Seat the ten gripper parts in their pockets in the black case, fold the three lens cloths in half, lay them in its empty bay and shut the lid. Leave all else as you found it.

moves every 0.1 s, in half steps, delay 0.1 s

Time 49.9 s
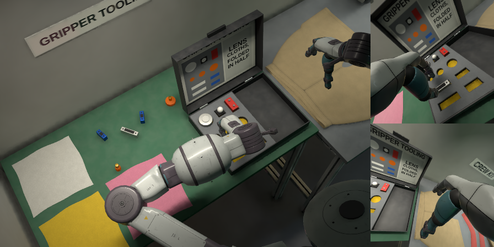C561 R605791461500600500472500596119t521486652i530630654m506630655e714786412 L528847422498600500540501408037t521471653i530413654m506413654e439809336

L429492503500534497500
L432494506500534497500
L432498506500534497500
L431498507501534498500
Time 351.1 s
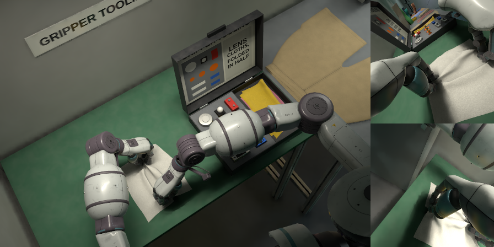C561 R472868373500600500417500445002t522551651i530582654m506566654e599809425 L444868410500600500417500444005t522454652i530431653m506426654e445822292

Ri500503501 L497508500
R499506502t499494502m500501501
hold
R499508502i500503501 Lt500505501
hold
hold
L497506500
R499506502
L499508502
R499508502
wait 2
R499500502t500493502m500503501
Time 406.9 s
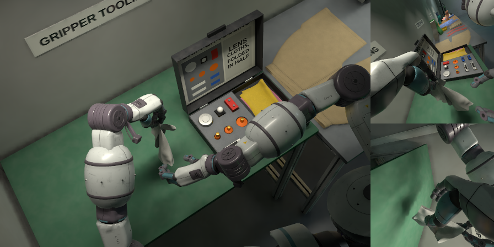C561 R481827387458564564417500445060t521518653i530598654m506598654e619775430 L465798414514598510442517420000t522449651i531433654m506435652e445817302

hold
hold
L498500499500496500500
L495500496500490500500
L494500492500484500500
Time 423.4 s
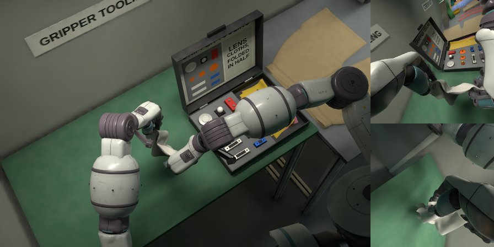C561 R482828389480591535418504442000t521549654i530564655m506561655e617778430 L462809414504600506453507412000t522449651i531433654m506435652e445816293

R508490496481506492500e501494498 L508516515497520503500
R508488496481506489500e502480494 L506516515497520503500
R510486495481506489500e501486496 L505514512496522502500
R510486495481506492500e502500501 L507512511496522502500
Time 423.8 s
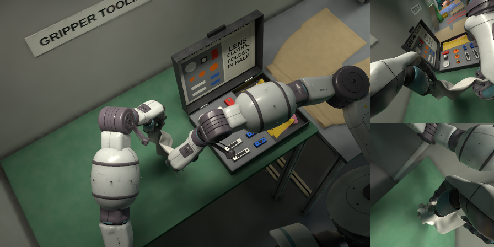C561 R484826388487596525416503445000t521549654i530564655m506561655e618776430 L463812416503600504442505419000t521449651i531433654m506435652e445818300

R508488496481506492500 L507516514496520502500
R508488496481508492500 L507516514497520503500
R510490495479506490500e501494498 L507516514497520503500
R508488496481506492500e502478494 L507512514497522503500
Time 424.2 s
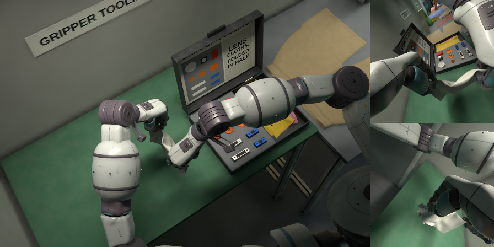C561 R487823387495599510414500449000t521549654i530564655m506561655e618777430 L464816419502600502429502430000t521449651i531433654m506435652e445820307

R508486496482506490500e503488497 L507512514497520503500
R508490496485504493500e502502501 L505510510497516503500
R505496497488504495500e500508503 L505510507496512502500
R501498498494502498500 L502504504
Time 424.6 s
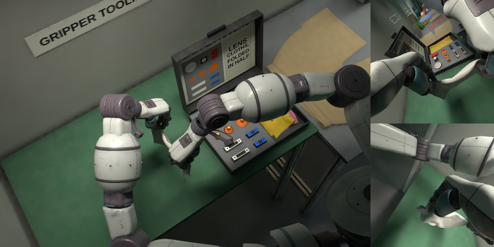C561 R488822386499600501412500452000t521549654i530564655m506561655e619776430 L465818421500600500422500437000t521448651i531433654m506435652e446822313

R500498500
hold
hold
hold
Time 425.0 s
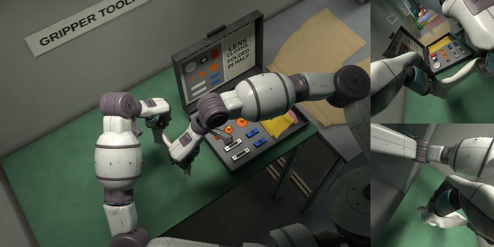C561 R488821386500600500412500452000t521549654i530564655m506561655e618776430 L465818421500600499422500438000t521448651i531433654m506435652e446822314

hold
hold
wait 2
R515500507 L514498509501502498500
R528498516501498498500 L529496519
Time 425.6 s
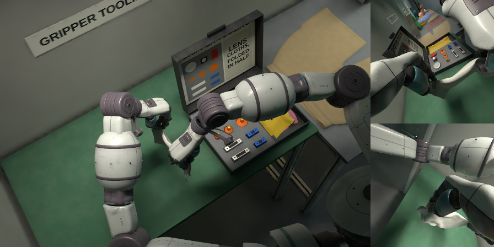C561 R489822386500600500412500452000t521549654i530564655m506561655e619776431 L466818421501600500422500438000t521448651i531433654m506435652e446822315

R545498527501496498500 L544494529501502498500
R554498532500496497500e547500519 L550492534503504497500
R557498535500496497500 L553492537503504497500
R555496534501496496500 L554494535503504497500
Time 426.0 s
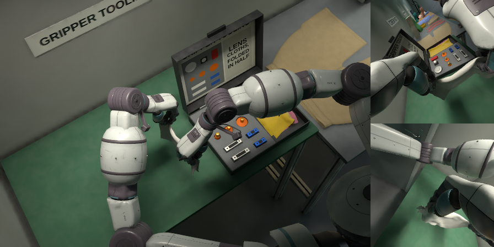C561 R498821391501600501413501450000t521549654i530564655m506561655e629777434 L475816427502600501420502440000t521448651i531433654m506435652e448823322

R555500534 L554496535503504497500e509500536
R555500534503496497500 L556496536503504497500e510502537
R555500534 L556496536503502497500e512506539
R555498534 L556498536503502497500e513510540
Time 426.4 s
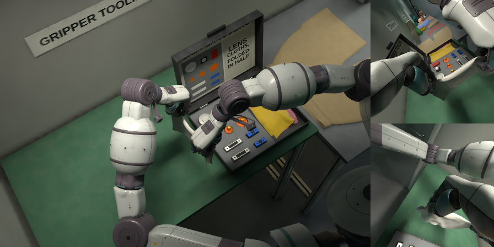C561 R510821398502600503415503448000t520549654i530564655m506561655e640778438 L486815435504600502419505442000t521448651i531433654m506435652e450824331

R556500536500500497500 L554500535503500497500e511506533
R554500535501500496500 L554500535503500497500
R554500535 L554500535503500497500
R554498535500500497500e549502507 L554500535503500497500
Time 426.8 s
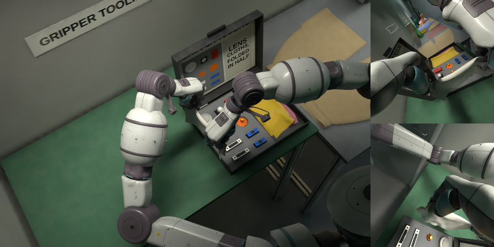C561 R521821406503600503415504448000t520549654i530564655m506561655e651780441 L498815442506600504419507442000t521448651i531433654m506435652e453825339

R556500536500500497500e555504507 L557500535503500497500
R556500536e550506506 L555498534503500497500
R554502535500500497500e551506504 L555500534503500497500
R553500537501500496500 L554498535503500497500
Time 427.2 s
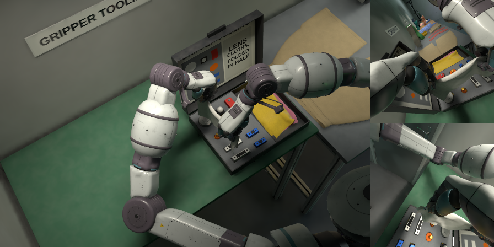C561 R534821414504600503415506448000t520549654i530564655m506561655e662781442 L511815451508600505419510442000t521449651i531433654m506435652e457826347

R554500535 L556502536503500497500
R554500535501500498500 L556500536504500495500
R556500536501500498500e550506500 L555500534e519500534
R556500536e549502497 L555500534503500497500
